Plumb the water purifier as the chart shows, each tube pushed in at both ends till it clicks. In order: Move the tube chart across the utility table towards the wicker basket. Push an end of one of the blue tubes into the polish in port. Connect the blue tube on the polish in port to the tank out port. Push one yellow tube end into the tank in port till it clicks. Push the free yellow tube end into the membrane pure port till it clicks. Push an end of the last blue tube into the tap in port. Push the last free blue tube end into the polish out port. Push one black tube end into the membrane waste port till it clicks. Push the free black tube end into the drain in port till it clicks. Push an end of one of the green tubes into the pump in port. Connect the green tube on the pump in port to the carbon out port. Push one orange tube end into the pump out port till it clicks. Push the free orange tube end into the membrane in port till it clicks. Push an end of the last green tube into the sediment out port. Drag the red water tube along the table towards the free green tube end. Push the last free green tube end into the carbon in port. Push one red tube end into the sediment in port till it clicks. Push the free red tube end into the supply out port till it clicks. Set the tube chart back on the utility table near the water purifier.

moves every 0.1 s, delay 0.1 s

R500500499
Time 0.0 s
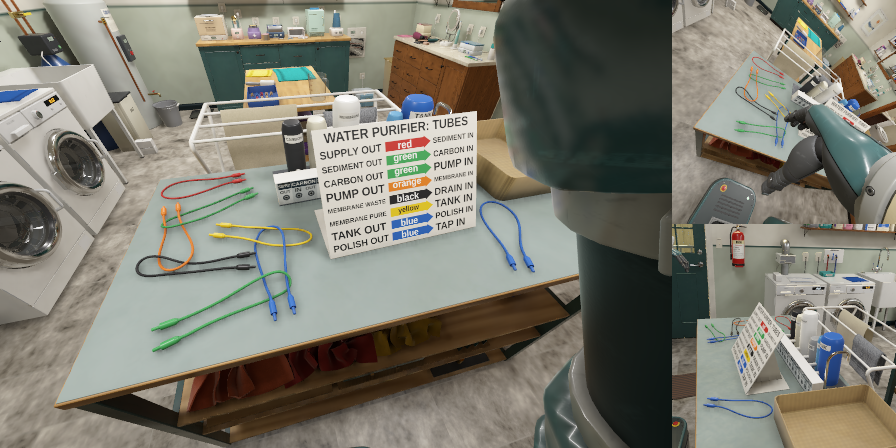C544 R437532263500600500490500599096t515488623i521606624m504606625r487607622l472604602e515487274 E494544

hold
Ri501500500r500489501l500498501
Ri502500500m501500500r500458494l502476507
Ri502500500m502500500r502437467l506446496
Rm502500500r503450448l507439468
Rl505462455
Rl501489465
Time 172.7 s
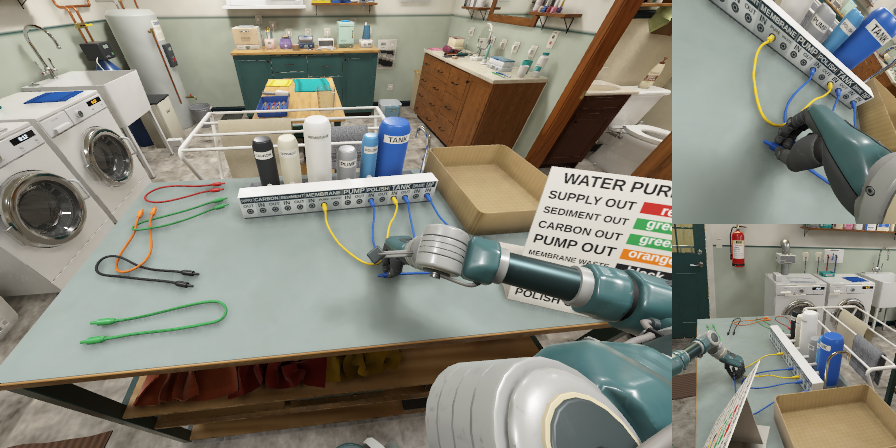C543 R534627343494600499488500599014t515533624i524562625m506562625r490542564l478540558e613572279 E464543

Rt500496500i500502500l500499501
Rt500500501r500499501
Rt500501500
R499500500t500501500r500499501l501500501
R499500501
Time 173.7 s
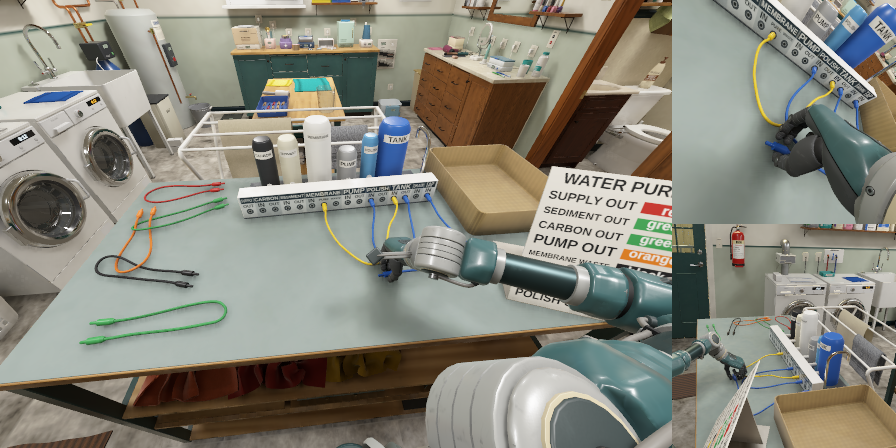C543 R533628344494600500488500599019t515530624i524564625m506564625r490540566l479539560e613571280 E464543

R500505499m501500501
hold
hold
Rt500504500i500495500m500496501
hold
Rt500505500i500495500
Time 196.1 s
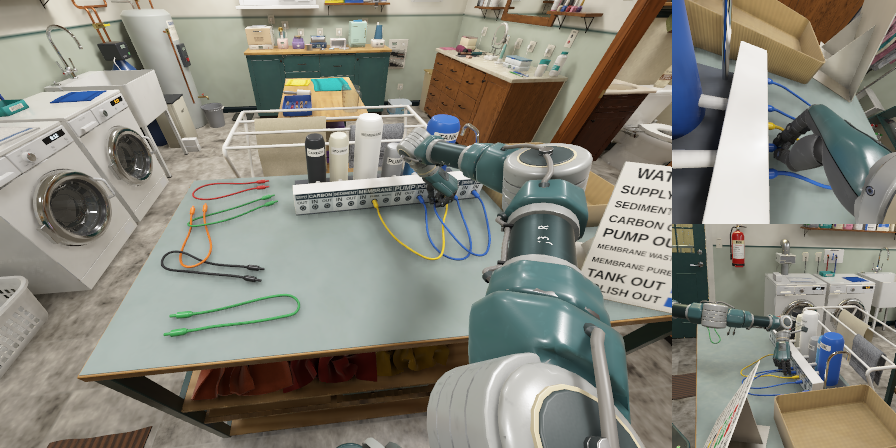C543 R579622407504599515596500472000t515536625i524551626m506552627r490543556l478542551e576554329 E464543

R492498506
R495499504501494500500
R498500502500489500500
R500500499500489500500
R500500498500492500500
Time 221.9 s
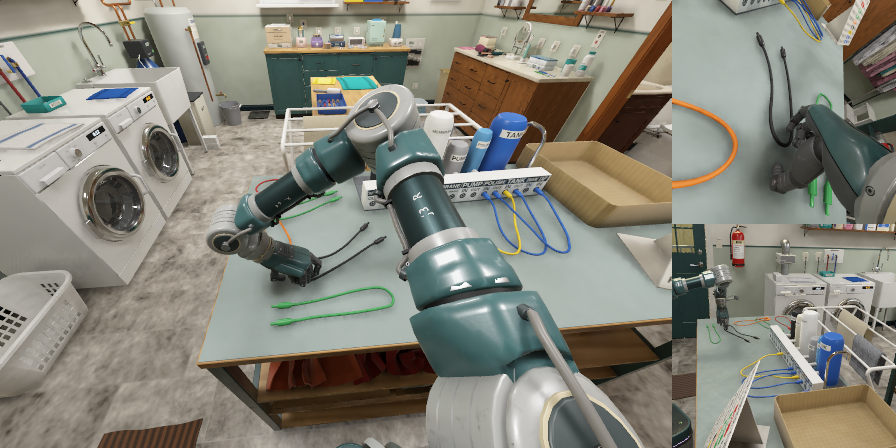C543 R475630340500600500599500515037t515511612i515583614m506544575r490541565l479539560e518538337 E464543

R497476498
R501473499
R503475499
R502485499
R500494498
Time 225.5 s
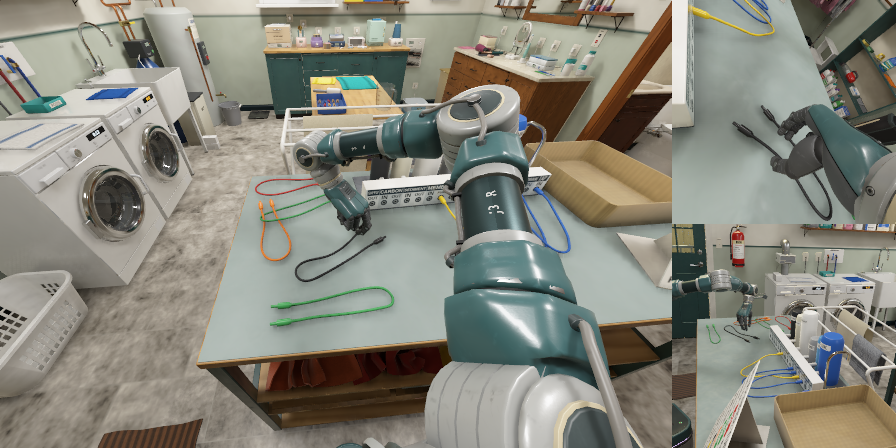C543 R515616377500600506582503444033t515524625i524572626m506571626r490541565l479539560e551540337 E464543

R512499511498504495500t500508498i500494499m500495498r500500499l500500498
R504499503t499500500i500499500m500499500r500500501l501500500
Rt500498501
Rl500500501
R499499498
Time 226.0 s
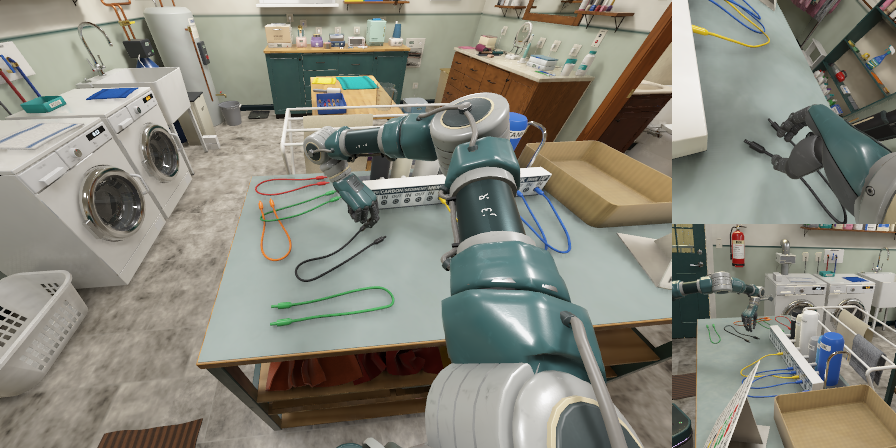C543 R517616379504600505581500442030t515524625i524569626m506570625r490541566l479539560e550541337 E464543

hold
hold
hold
R504507505t500504500i500497500m500497500
R507515511t500507500i500494500m500495500
R508520512m500495500
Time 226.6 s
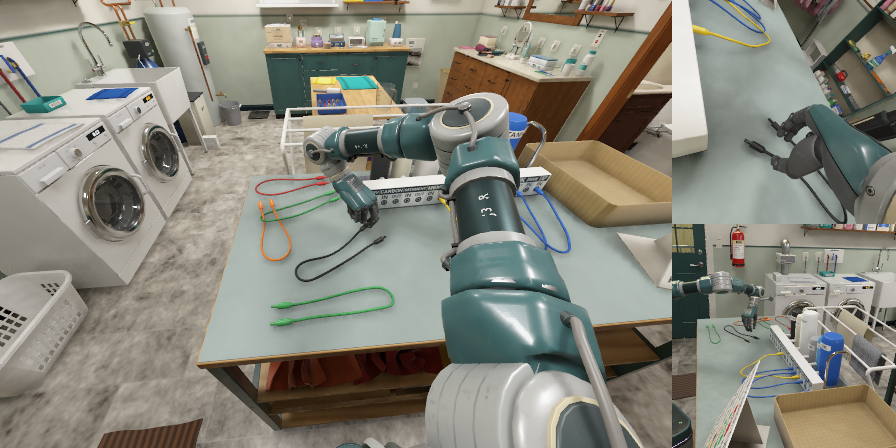C543 R519619381504600505581500442025t515527625i524567626m506567626r490541566l478539560e549543338 E464543

R506519510t500503499i500498499m500498499
R504517505t500509498i500496499m500495499r500500498l501500499
R501514500t499500500i500499500m500498500r500499500l501500500
R500512498t500498501
R500510498t500496501r500500501
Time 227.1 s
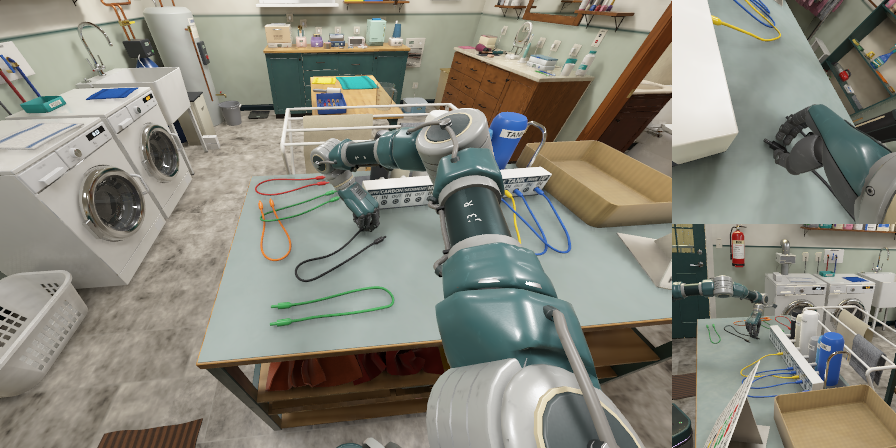C543 R520627384504600505581500442014t515534624i524562625m506562625r490540566l479539559e546548339 E464543

hold
hold
Rt500505500i500495500m500496501
hold
Rt500505500i500495500
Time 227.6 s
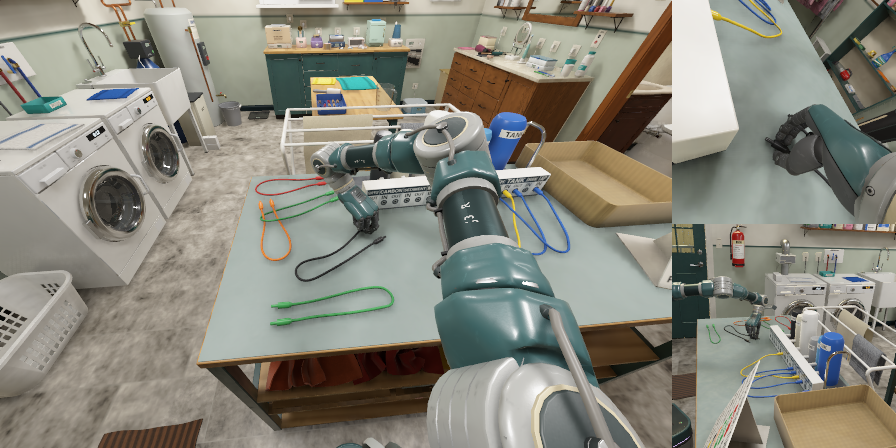C543 R520628385503600505581500442013t515532625i524561625m506561625r490540566l479539560e546548340 E464543

R500503499t500502499i500499500m500495500
Rt500507498i499497499m500498499r500500499
Rt501515496i499494498m499495498r500500497l500500498
Rt502522492i498491496m499493496l500500497
Rt502522492i498490496m499492496r500500497
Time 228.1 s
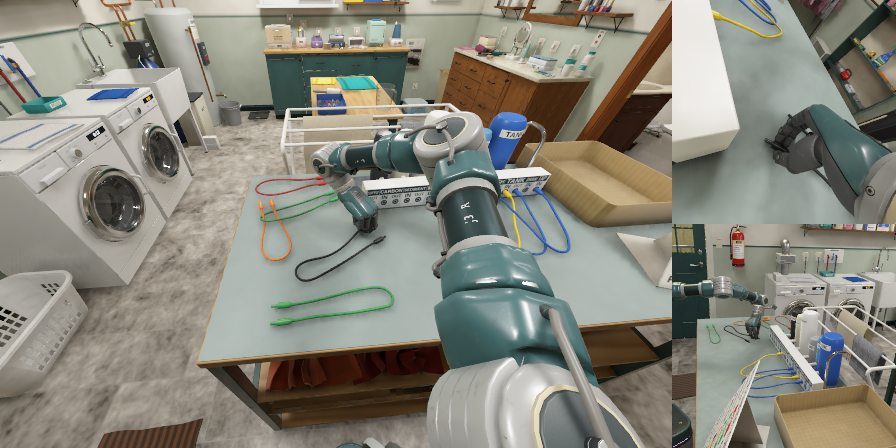C543 R520628385503600505581500442009t515534625i524559625m506559625r490540564l479539559e546548340 E464543

Rm500491496r500500497l501500497
Rr500500497
Rr500500497l501501498
R501503498r500500497l500500498
hold
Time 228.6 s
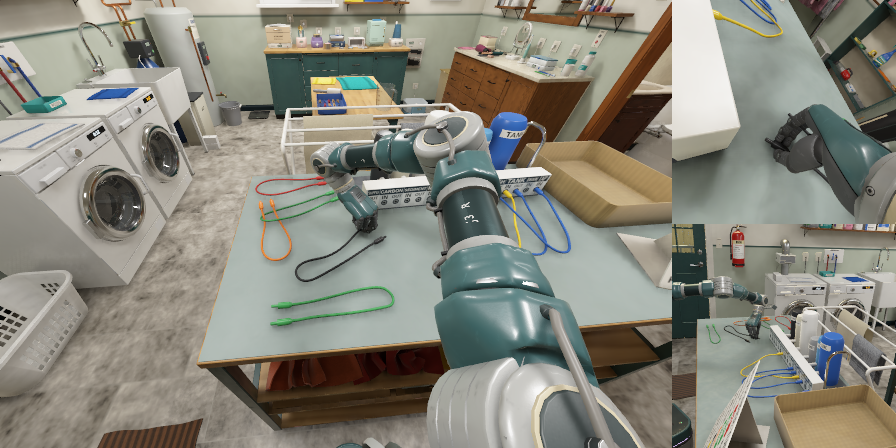C543 R520628385503600505581501442008t515535624i523559625m507558624r490540560l479540554e546548339 E464543

R505496497501500500500r500501497l500500498
R511485497502499502500
R524477497502496503500
R539477496501491502500r499501499l500501499e543496488
R550484497501487500500
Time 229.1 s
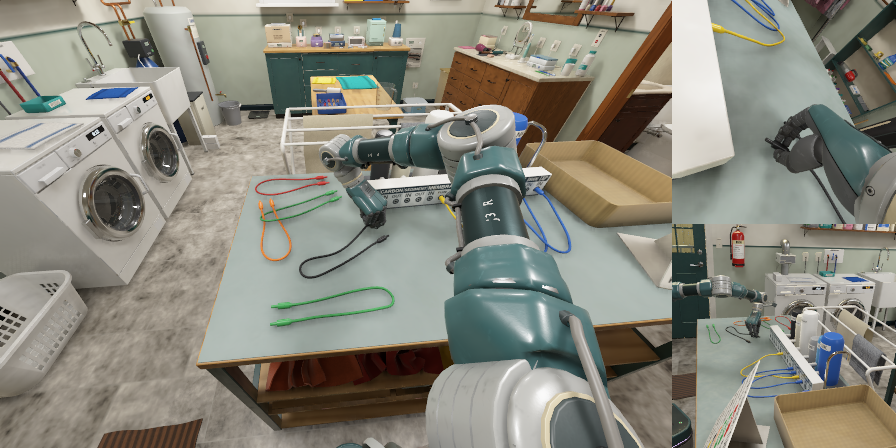C543 R532621384500600508586504449008t515535624i523559625m507559625r490541557l479540552e559545336 E464543

R554490497502485500500
R554493497503483501500r500502499l500501499e554512474
R554495497504480502500e557522468
R555496497504479502500e555527463
R554496497505479501500
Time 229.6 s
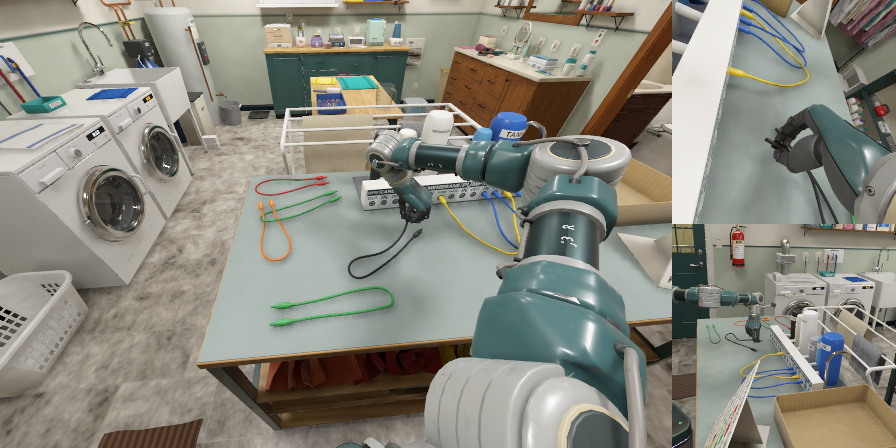C543 R558618384494599512597509478008t515535624i523559625m507559625r490543556l478542551e587553320 E464543

R554496497504480500500
R553495498503481498500
R554495498500484496500
R553495499496488495500
R549496499495492495500
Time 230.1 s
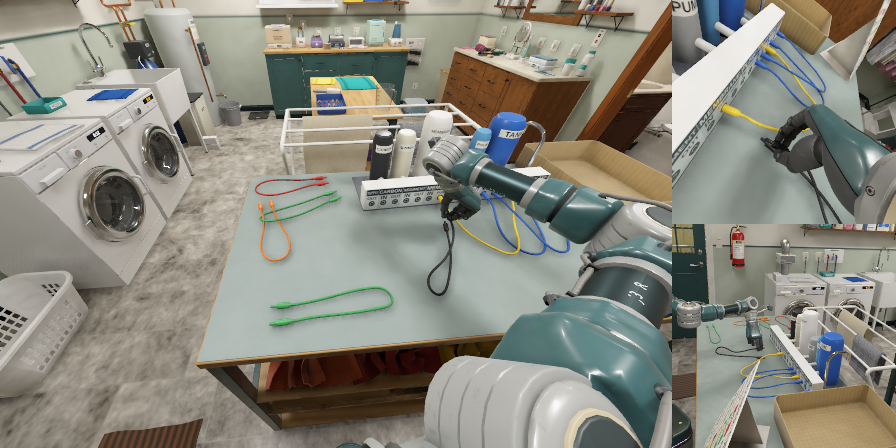C543 R588615384494599509599505509008t515535624i523559625m507559625r490543556l478542551e603564302 E464543

R541496499497495497500
R527497498499497499500
R512498498
hold
R499499499500500499500
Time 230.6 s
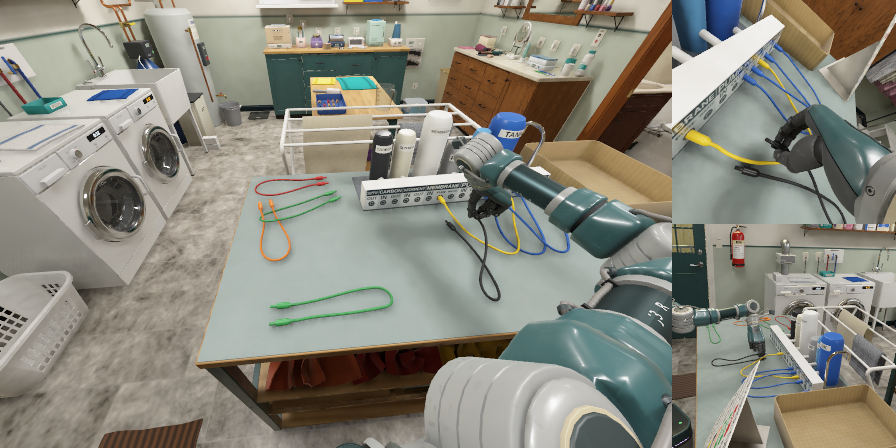C543 R598614384495600507599504513008t515535624i523559625m507559625r490543556l478542551e606566297 E464543

hold
hold
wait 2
R497505512
R496511526
R495514535499499500500
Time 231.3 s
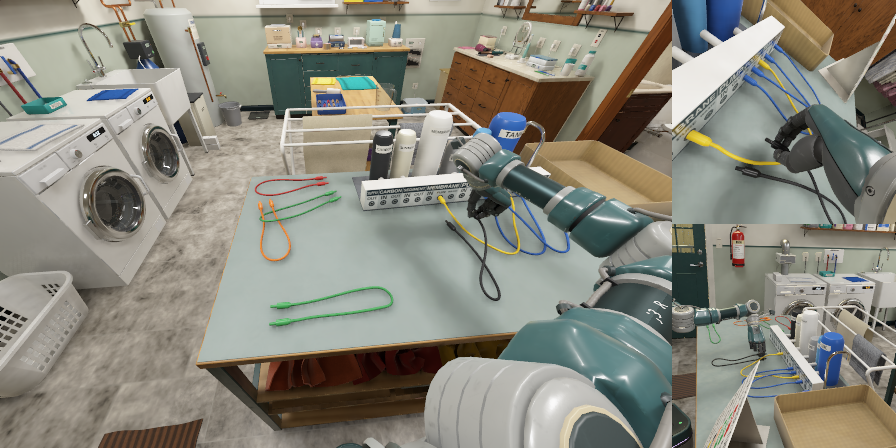C543 R597617389495600507599504513008t515535624i523559625m507559625r490543556l478542551e603563303 E464543

R496514535
R496509530
R497505523501500499500
R498501512
hold
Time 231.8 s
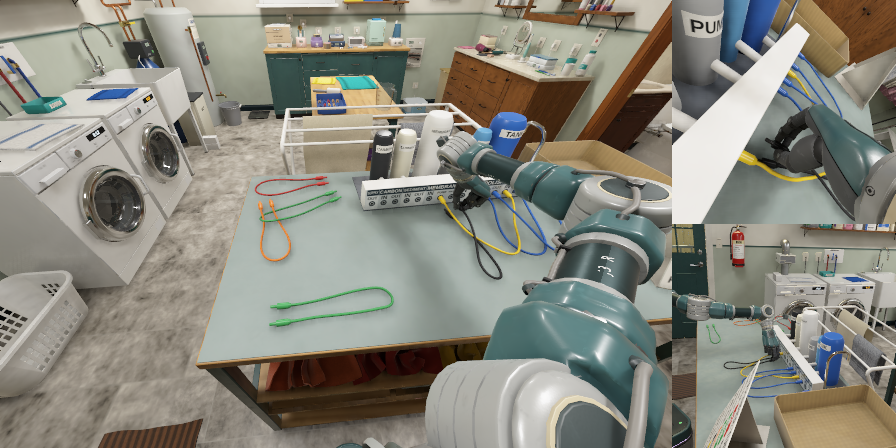C543 R596622403496600506599503514008t515535624i523559625m507559625r490543556l478542551e593557315 E464543

hold
hold
R499500503
R498500508
R498499509
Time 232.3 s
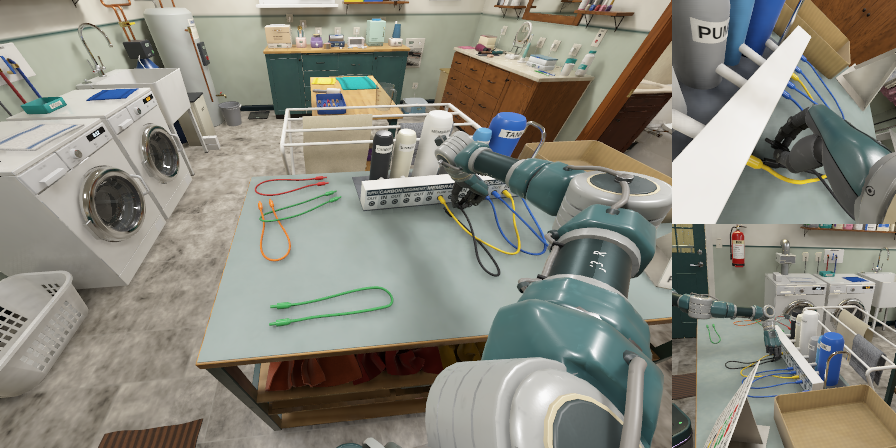C543 R595622404496600506599503514008t515535624i523559625m507559625r490543556l478542551e591557317 E464543

R499499507
R499499505
R499499504
hold
hold
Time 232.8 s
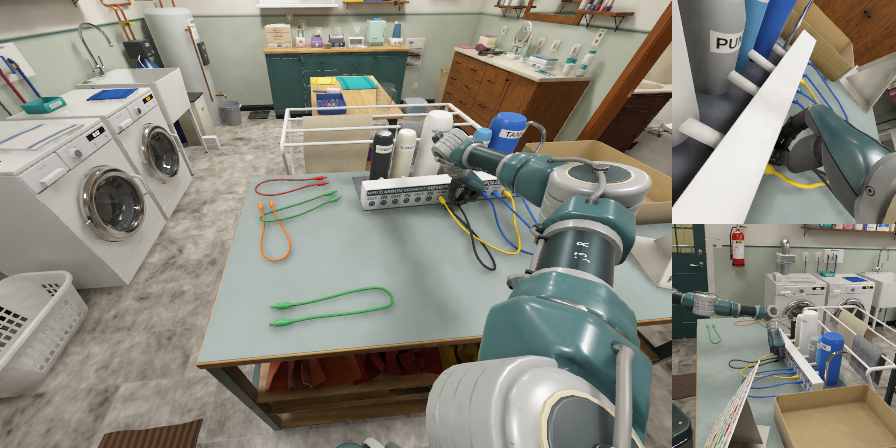C543 R595622408496600506599503514008t515535624i523559625m507559625r490543556l478542551e588556320 E464543

hold
R500499498501501500500t504529487i498486494m499486493
R499499499t504533484i498483493m498484492
R499499500500502500500t504534484
R498499502500503500500
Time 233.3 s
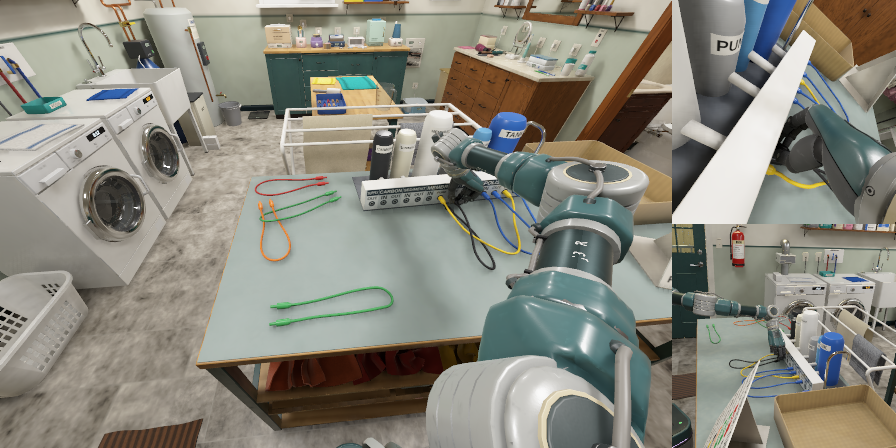C543 R595622409496600507599503512007t514536624i525557625m503558625r490543556l478542551e588556320 E464543

R497499504500505501500
R497498506501505501500
R497498505501503500500
Rt507534483i496486494
hold
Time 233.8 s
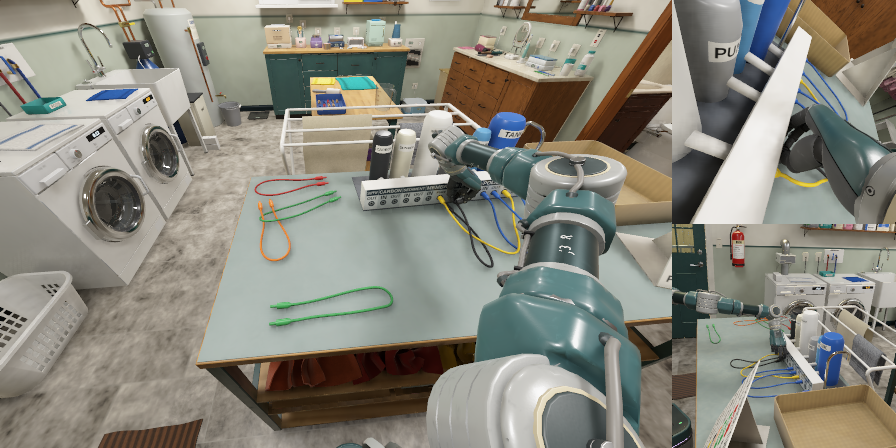C543 R594622410496600507600503506007t513536624i525557625m503559625r490543556l478542551e584555323 E464543

hold
R498499499t503518494i498492497m502491496
R499499497t500499500i501500500m500499500
R499499497m500501500
Rt499498500i500501500m499501500
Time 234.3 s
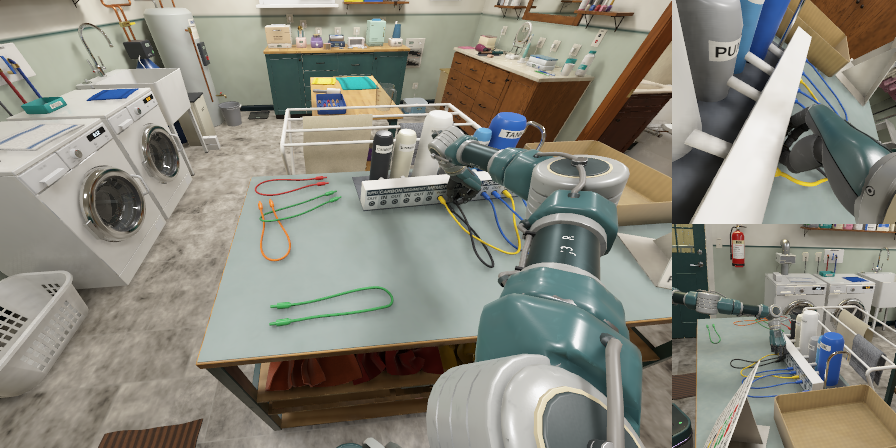C543 R594622410496600507600503506011t513534624i526559625m503560626r490543556l478542551e585556322 E464543

R498499497500501500500t499499500i500502500m499502500
R499499496501502500500t500498500m499502500
R500500491503507499500t501495500i499505500m501505500r500498504l500499503
R501500485504512498500i499505500m503505500r500499503
R501500483505515497500t502497500i498503500m503502500r500498507l501498506
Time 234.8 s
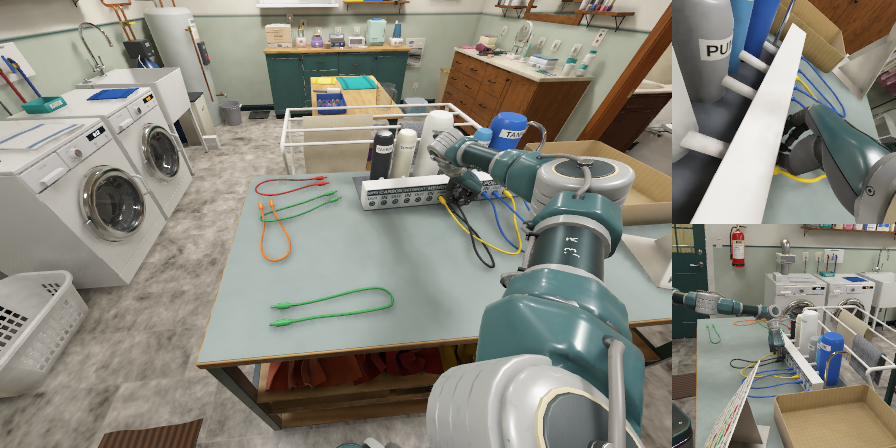C543 R595623406499599512600501494022t514529624i525565625m504566626r490542559l478540554e587556321 E464543

R501500484505514497500m503499500
R500500490t501500500r500500504l500500503
R500500495501503500500r500500502l500500502
Rr500500502l500500502
Rt500503500i500498500m500497500r500499502
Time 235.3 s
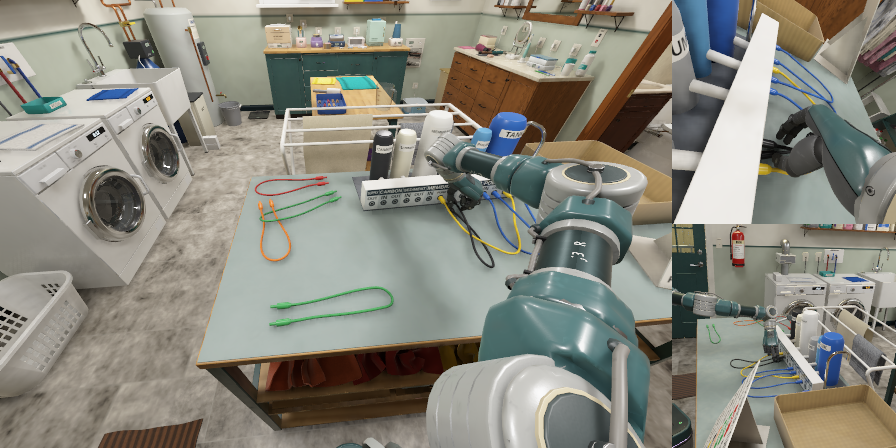C543 R595623403502599516599500484021t515528624i523565625m506565626r490541564l478539558e588556320 E464543

Rt500505500i500495500m500494500
Rt500505500
Rt500505500i500495500m500494500
Rt500505500i500495500m500494500
Rt500505500i500495500m500494499
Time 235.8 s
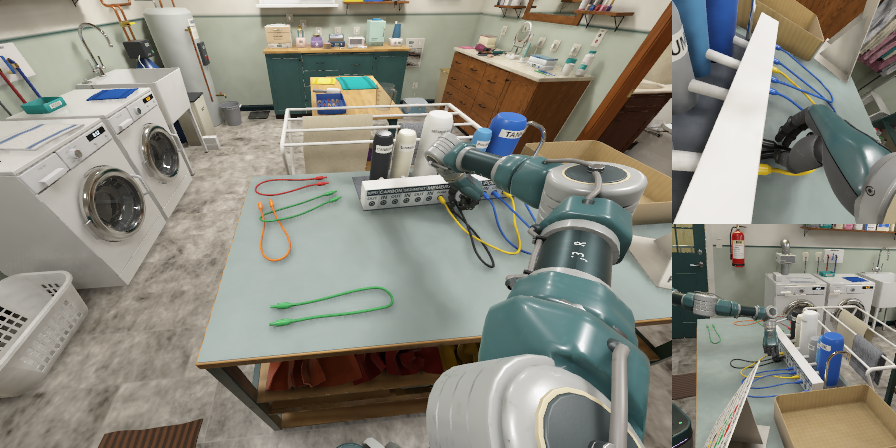C543 R595623403502599516599500484008t515535625i523558625m506557626r490540566l478539559e588556320 E464543

Rt500505500i500495500m500493499
Rt500506500i500495500m500493499
Rt500507499i500494500m500498499
Rt500511497i499496499m499493497
Rt501525491i497489496m499486493r500500498l501500498
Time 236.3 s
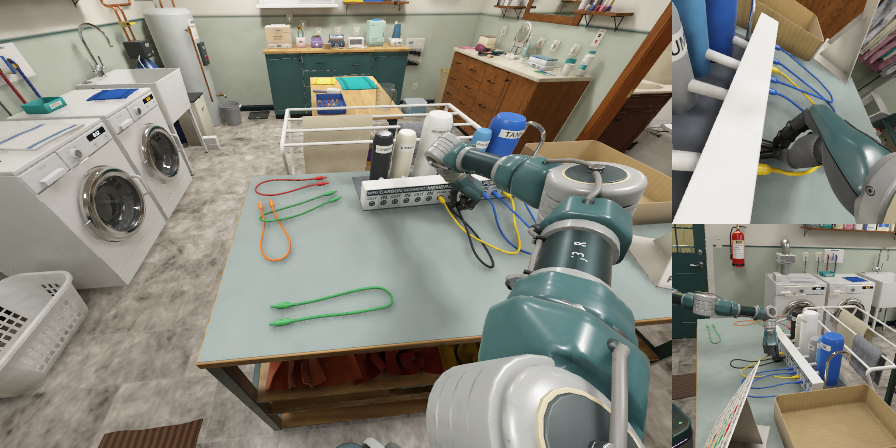C543 R595623404502599516599500484003t516537626i524553627m506556627r490540566l478539559e588556320 E464543

Rt503536483i495483492m498479489r500500497
Rt504541479i495482490m498478487r500500497l501500497
Ri497481491r500500497
R500499499t505537482i499482491m498480489r500500497l500500498
Rt505539480i495481491m498478488r500500497l500500498
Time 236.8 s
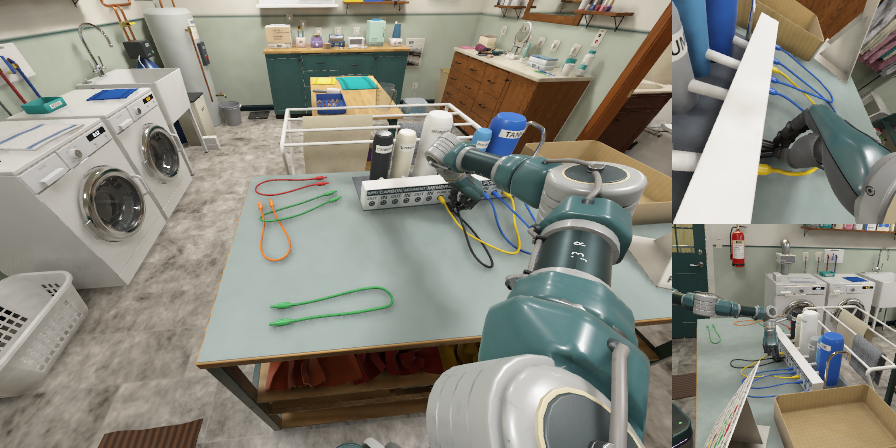C543 R595623404502599516599500484001t514538625i523553626m506555627r490540561l479539556e588556320 E464543

R501499500r500500497l500501498
Rt505536483i497482492m499480489r500501497l500501498
R501499500t505538481i497481491m499479488l500501498
Rt505539480i495481491m498478487r500501498l500501498
Ri493482491l500501498
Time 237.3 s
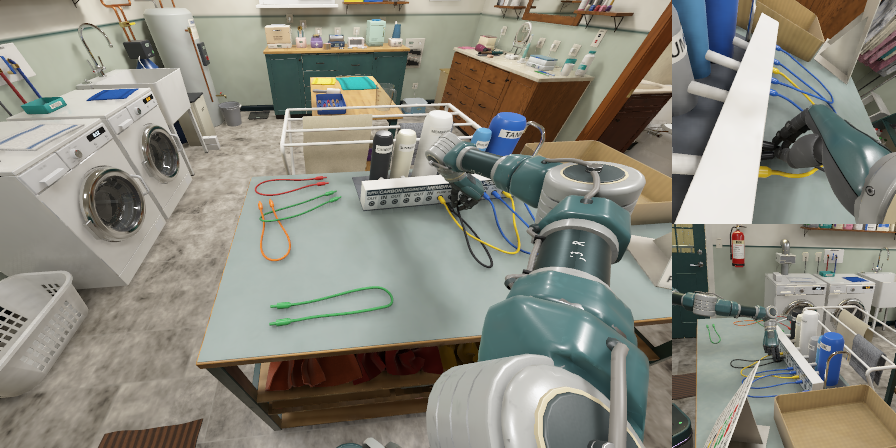C543 R596623404502599516599500484001t514538625i523553626m506554627r490541558l478541552e588556320 E464543

Rr499501499
R500499499
Rr499501499
Rr500502499
R498499503501503500500
R496499506501507500500
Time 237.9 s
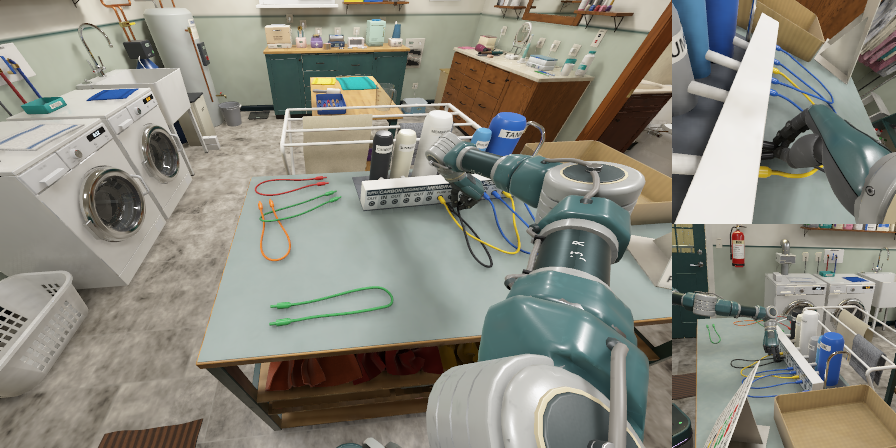C543 R596623404503599516598500482001t515538625i525552626m507555627r490543556l478542551e587556321 E464543

R494499509502508500500
R493498511502507501500
R493497510502504501500
R494497509
R494497508t505539480
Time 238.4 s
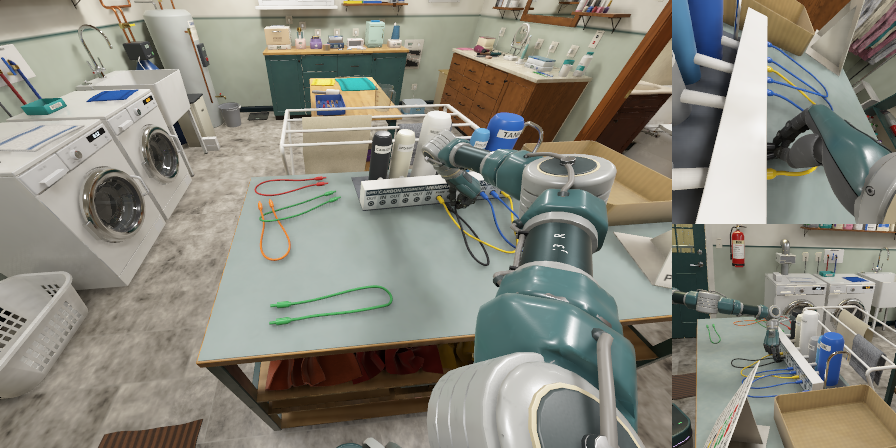C543 R594622407504599516596501473001t515538625i525553626m507555627r490543556l478542551e582556326 E464543

R495498506
R495497506
R496497506
R496497506
R495496506
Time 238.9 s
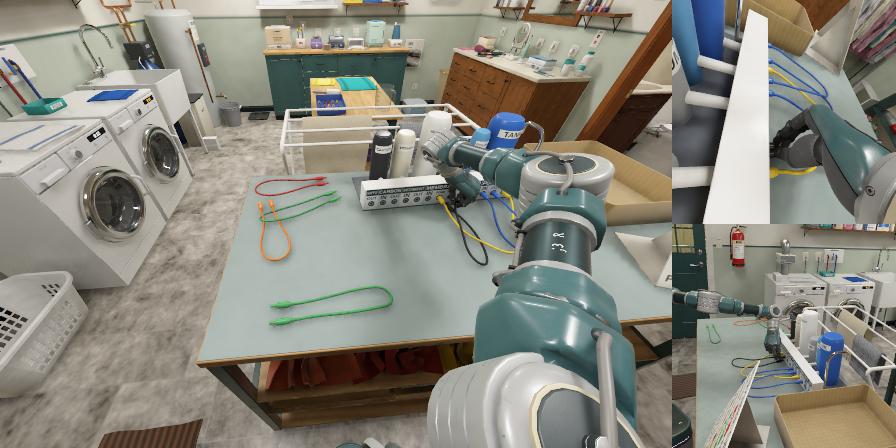C543 R595622407504599516596501473001t515538625i525553626m507555627r490543556l478542551e582556325 E464543

hold
R493497506
R493497506502500500500
R493498505502499500500
R496499503501494500500
R500500501500490500500
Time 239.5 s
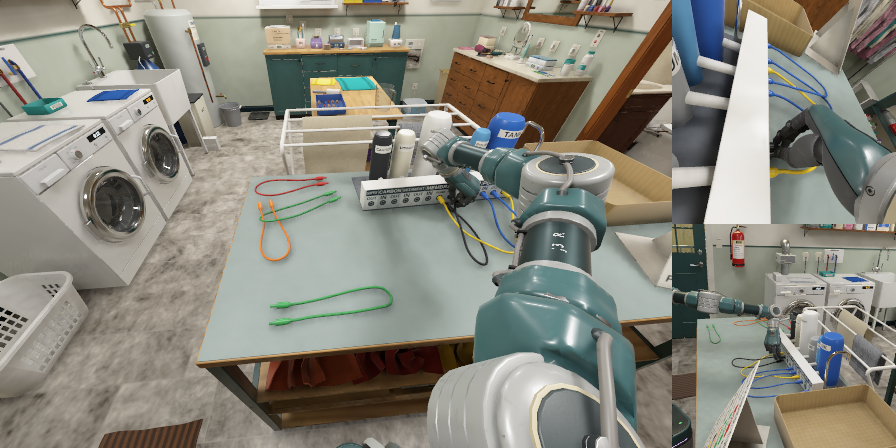C543 R594622406504599516596500473001t515539625i525554626m507555627r490543556l478542551e583556324 E464543

R502500499499490500500
R502500498500492500500
R501500498
hold
hold
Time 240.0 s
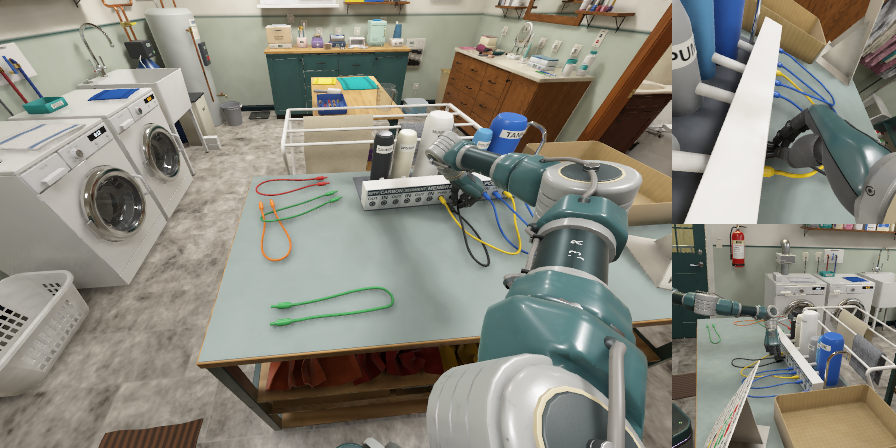C543 R596622405502599516599500486001t515538625i525553626m507555627r490543556l478542551e588556321 E464543

R499499500500501500500t504535483i495484493m497482489r500500501
R498499500500502500500t502516492i498497497m498494494r500499502l501498502
Rt500494498i499511500m499509498r500499505l501498505
R498499500t500486499i499516500m499514498r500498505l501498508
R499499498t501484500i500516500m500514500l500499506
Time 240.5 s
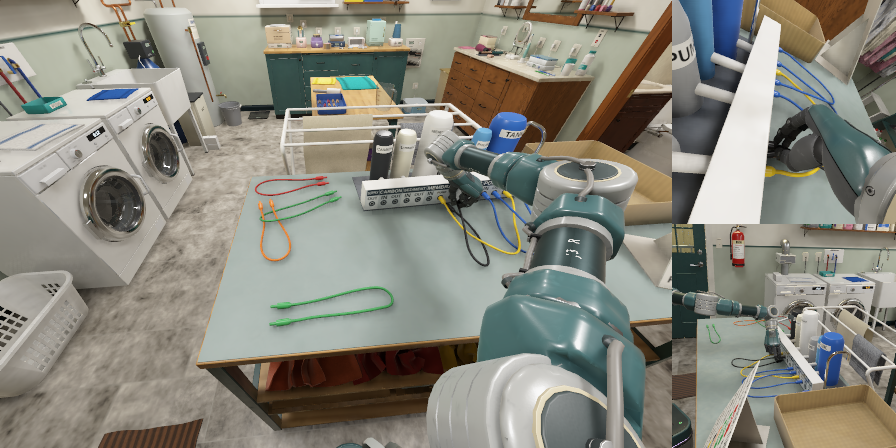C543 R595622406502599516599500484013t515534624i525562626m507562625r490542561l479539556e586556321 E464543

R499497496500499500500i499508499r500500502
R500488492499495501500t500496500m500502500r500500502
R501478486497490501500t500500501i499499500r500500502
R504477474496486502500t500501500r500500502
R507482464496483502500t500501500r500500502
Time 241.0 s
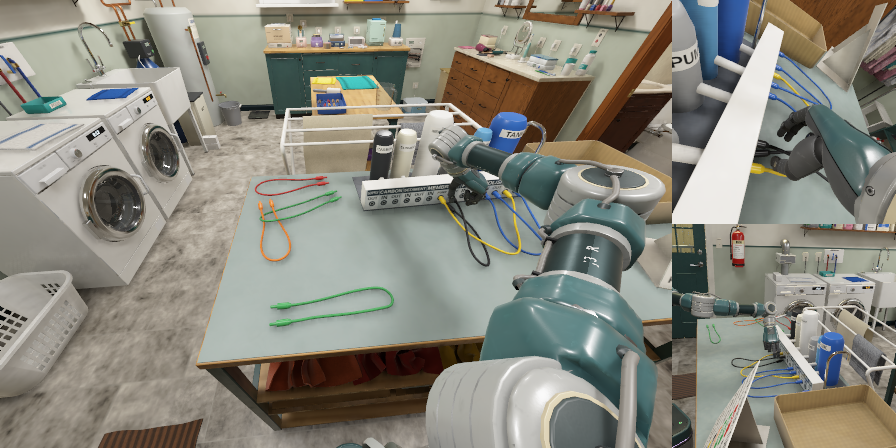C543 R596615398499599512600502500031t515524624i523569625m507570625r490541564l479539559e594557314 E464543

R508487462497484502500
R506491466497487502500r500499501
R502495480498492501500r500499501
R500498492
hold
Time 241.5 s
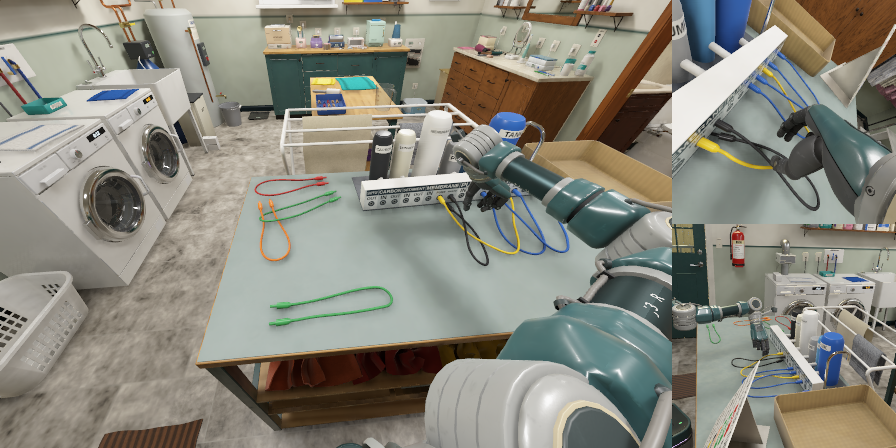C543 R598611387495600508599504516031t515524624i523569625m507570625r490540566l479539559e605564300 E464543

hold
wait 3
Rt500499501i500502501m500499500
Rt499492502i499511502m499492496
Rt499479502i496524502m498477477
Rt500470499i494530498m499477462
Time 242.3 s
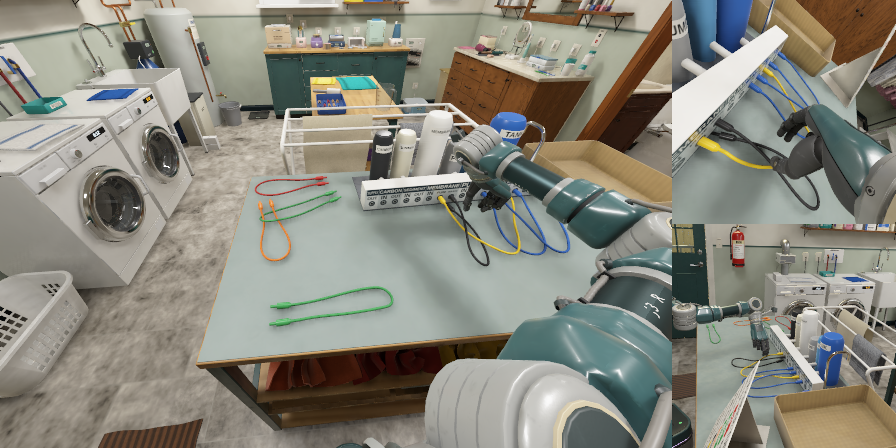C543 R598612387495600508599504515040t514515626i522582628m507558617r490540566l479539559e605564300 E464543

Rt501473497i495524496m498486462
Ri496514496m500494476
Ri497505498m501498490
Rm501499494
Rm501500496
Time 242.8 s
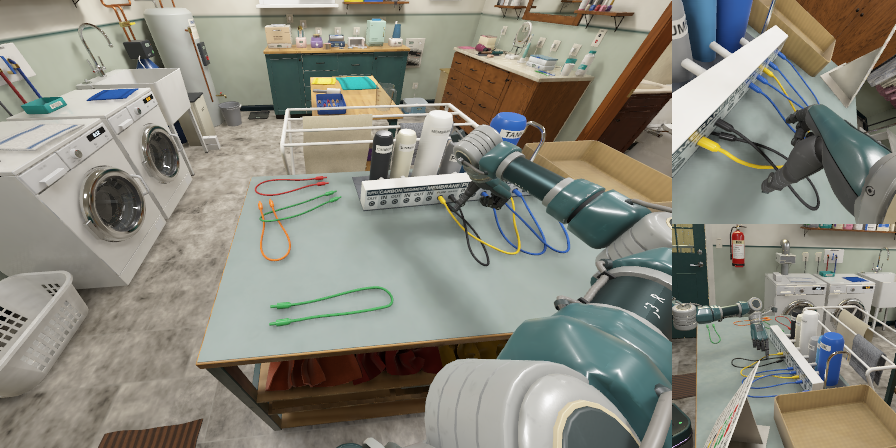C543 R598612387495600508599504515071t515489623i516605624m506543577r490540566l479539559e605564300 E464543

Rt500499500
hold
hold
R485499491500496500500t500505502i500489502e501504498
R470499484499491500500t500511502i500483499e503507494
R457499478499486499500t499512501i499484496e504507492
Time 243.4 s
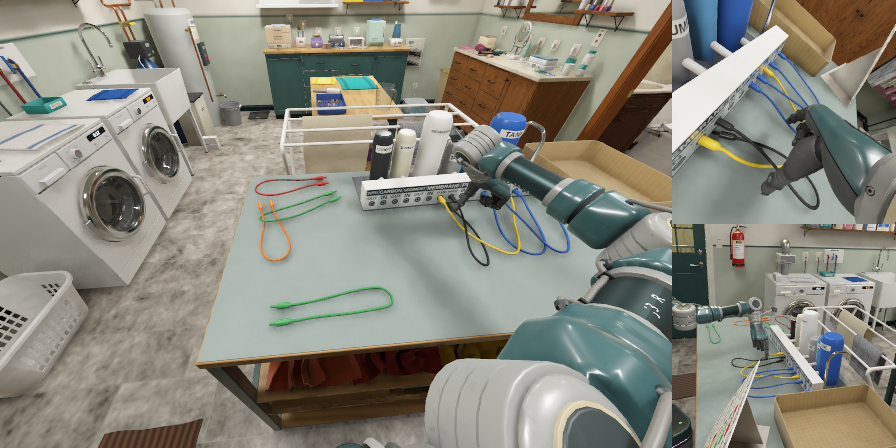C543 R594611385495600507598504519065t515491624i516599625m506543575r490540566l479539559e605565298 E464543

R452499474499483499500t499511499i499488488
R449499473500481500500t500509495i501489484
R449499473499479500500t500510490i501490488
R449499473499478500500t501512483i502490494e501503497
R448499474499476500500t501510486i501492499e499503500
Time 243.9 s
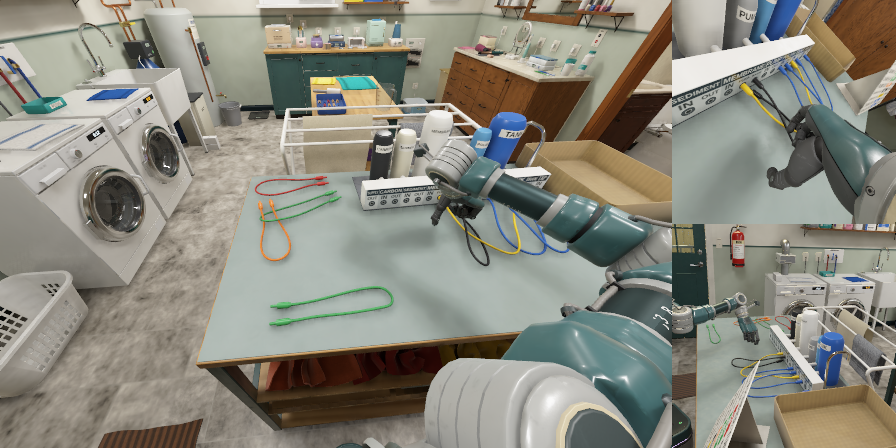C543 R569611373495600504587502550035t515510618i516576608m506543575r490540566l479539559e607567296 E464543

R448499476499475499500t501510492
R447500478499474499500t500506499i500499500
R445500481499474499500t500504499i501494498m500500498r500500499
R445499483500474500500t500499499i500499500m500500499r499500500
R444499487500474499500t501502499r500500501
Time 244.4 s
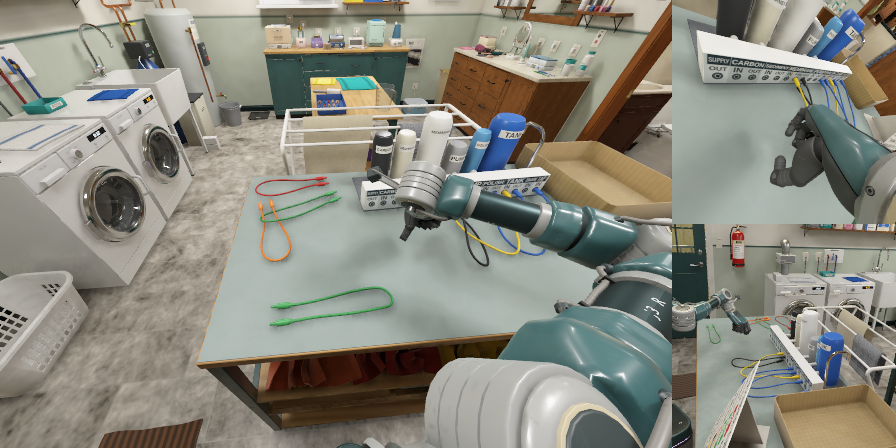C543 R542612361496600501556501583018t516522607i518567607m506543574r490540566l479539559e604563302 E464543

R444499490500474499500i500500501r500500501
R443499494500474499500t501510498i502492497m500500498r500501498l500501499
R443499496500475500500t500501500i500501500m500500501r500500499l500500501
R443499499500476500500t500500501r500500501
R443499501500477500500r500500501
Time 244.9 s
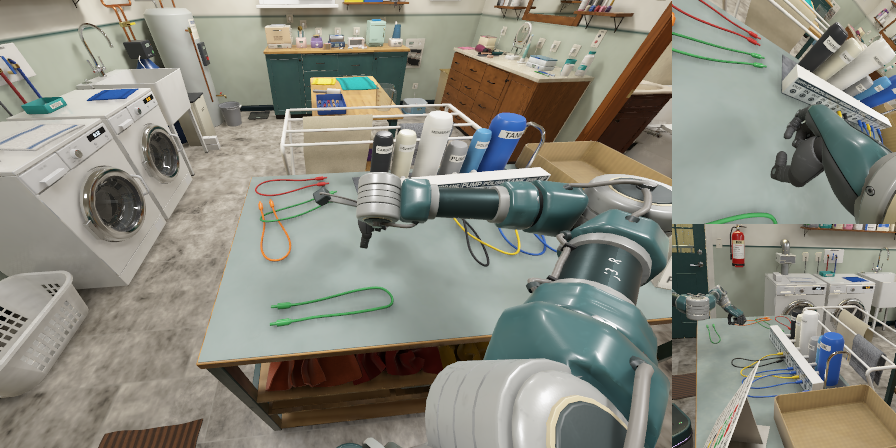C543 R510612357498600499509501600015t517525606i518567607m506543574r490540566l478539560e591555318 E464543

R443499501501478499500e464484528
R443498502501480499500e463481526
R443498502501482500500
R445498501501484500500
R453499501501488500500
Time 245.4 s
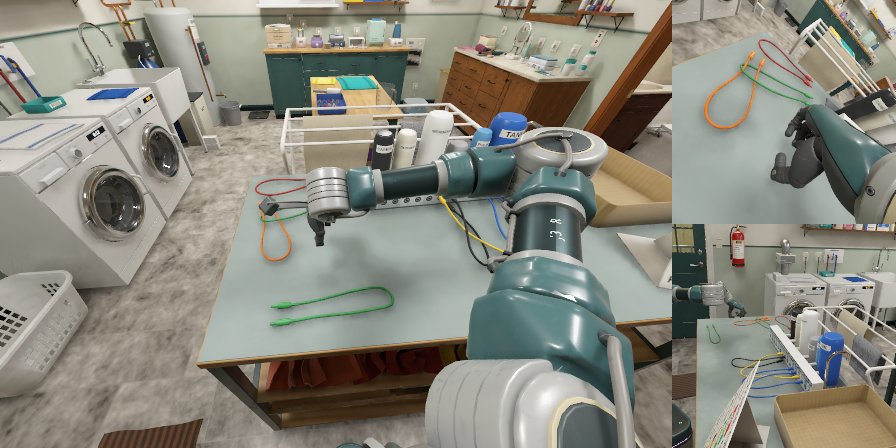C543 R480611359501600500473500596016t517525607i517569607m506543575r490540566l478539560e569547332 E464543

R464499501501494501500
R480499500500498501500
R493499499
hold
hold
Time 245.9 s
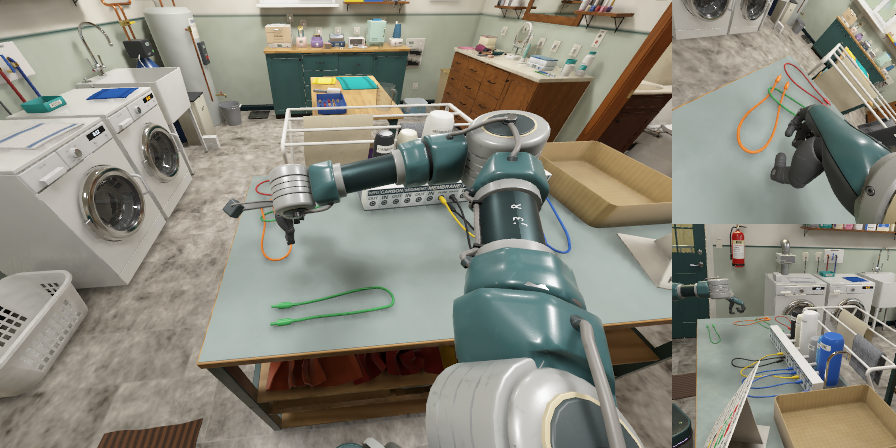C543 R470611359500600500468500595016t517525607i517569607m506543575r490540566l478539560e561545335 E464543

hold
B500499500
B497496499
B493491498
B487484495
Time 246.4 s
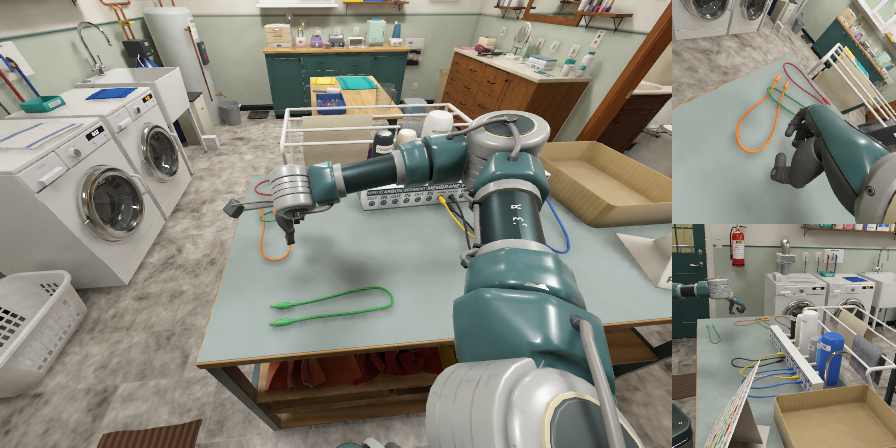C543 R471611359500600500468500595016t517525607i517569607m506543575r490540566l478539560e561545335 E464543

B482477493
B477471491
B473466490
B469461488
R499499498 B466457487
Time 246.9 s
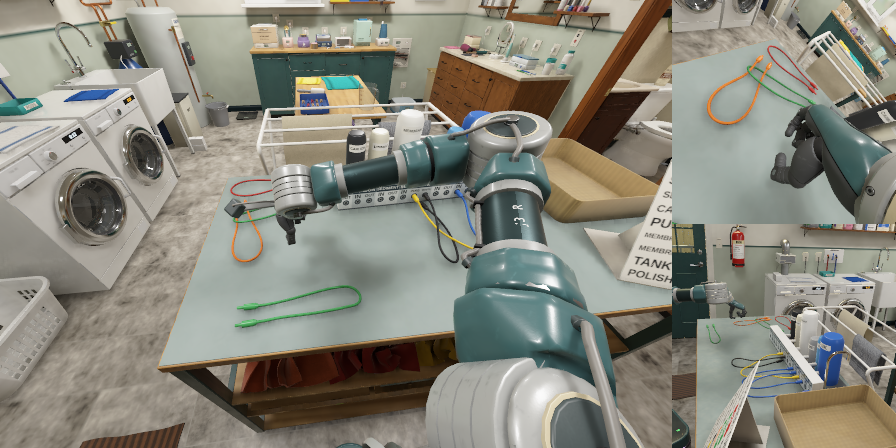C543 R471611359500600500468500595016t517525607i517569607m506543575r490540566l478539560e562545335 E464543

B463453486
B461451485
B459449484
B459448484
B459447484
